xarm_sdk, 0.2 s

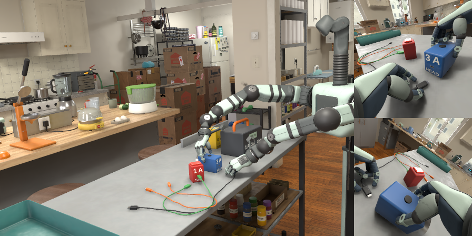R 677 -137 55, -13 29 -95, 84 54 5, 37, tips 13 0 105, 13 62 105, 5 38 54, -9 35 47. L 606 -39 13, 16 -62 -76, -97 -24 -1, 14, tips 12 -21 105, 13 -58 105, 5 -37 62, -8 -34 56. Base. Camera 1226 1292 573, -27 -94 -20, -95 29 -7
right.set_servo_cartesian([676.8, -137.0, 55.4, 177.0, -18.1, 123.5])
right.set_gripper_position(394)
right.move_thumb(13.3, -0.4, 104.7)
right.move_index(12.5, 61.5, 104.9)
right.move_middle(4.9, 37.7, 54.1)
right.move_ring(-8.9, 34.8, 47.4)
left.set_servo_cartesian([605.5, -39.5, 13.0, -179.3, -40.1, -76.9])
left.set_gripper_position(146)
left.move_thumb(12.4, -20.9, 104.5)
left.move_index(12.6, -57.9, 105.3)
left.move_middle(5.4, -36.8, 62.3)
left.move_ring(-8.2, -33.6, 55.5)
base.move(0.0, 0.0, 0.0)

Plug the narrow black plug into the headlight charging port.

right.set_servo_cartesian([670.0, -139.2, 30.8, 180.6, -20.4, 121.5])
right.set_gripper_position(231)
right.move_thumb(15.5, 45.0, 96.2)
right.move_index(18.8, 25.3, 88.2)
right.move_middle(5.1, 37.5, 53.4)
right.move_ring(-8.7, 35.1, 47.1)
left.set_servo_cartesian([607.8, -40.2, 11.2, -179.5, -40.1, -76.7])
left.set_gripper_position(144)
left.move_thumb(12.3, -21.0, 104.5)
left.move_index(12.6, -57.6, 105.3)
left.move_middle(5.3, -36.5, 61.7)
left.move_ring(-8.2, -33.6, 55.6)
base.move(0.0, -0.1, 0.0)
